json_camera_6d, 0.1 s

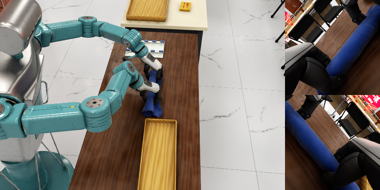R 36 28 1390, 2 72 69, 99 -10 7, 11, tips 17 31 124, 20 59 125, 4 56 124. L 52 -72 1496, 2 73 68, -94 -22 26, 9, tips 20 -31 124, 20 -57 126, 3 -53 125. Base. Camera 991, -2 -73 -69
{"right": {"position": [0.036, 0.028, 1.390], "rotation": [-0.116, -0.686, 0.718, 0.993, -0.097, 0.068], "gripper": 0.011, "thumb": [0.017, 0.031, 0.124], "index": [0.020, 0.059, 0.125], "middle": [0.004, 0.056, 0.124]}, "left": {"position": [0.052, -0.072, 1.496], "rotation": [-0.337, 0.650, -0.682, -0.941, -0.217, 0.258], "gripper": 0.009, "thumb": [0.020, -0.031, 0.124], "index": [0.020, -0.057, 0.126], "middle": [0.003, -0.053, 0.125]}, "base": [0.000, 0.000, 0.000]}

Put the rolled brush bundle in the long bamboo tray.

{"right": {"position": [0.035, 0.033, 1.392], "rotation": [-0.118, -0.683, 0.721, 0.993, -0.093, 0.074], "gripper": 0.000, "thumb": [0.019, 0.063, 0.111], "index": [0.020, 0.037, 0.116], "middle": [0.004, 0.047, 0.121]}, "left": {"position": [0.052, -0.069, 1.501], "rotation": [-0.335, 0.651, -0.681, -0.942, -0.221, 0.253], "gripper": 0.000, "thumb": [0.019, -0.063, 0.110], "index": [0.020, -0.033, 0.115], "middle": [0.005, -0.043, 0.120]}, "base": [0.000, 0.000, 0.000]}
